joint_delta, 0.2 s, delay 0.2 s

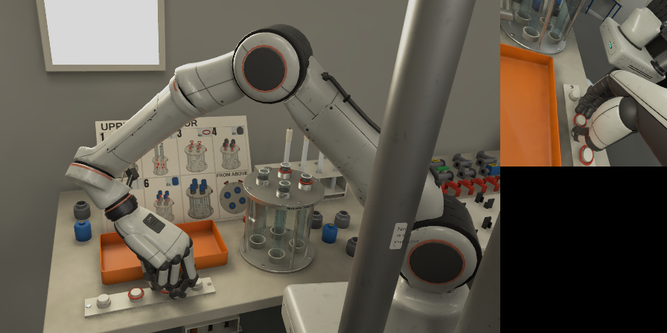R joints -63 43 89 -34 102 145, 300 410 27, 0 0 -100, -39 -92 0, 26, tips 21 42 177, 34 89 178, 9 90 177, -14 57 89, -30 56 81. Torso joints 494. Base. Camera -405 374 642, 89 -16 -42, -15 -99 7

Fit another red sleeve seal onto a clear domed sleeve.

R500495500497508496485t500504499i500498499m500498500r500501497l500501498 B500500500
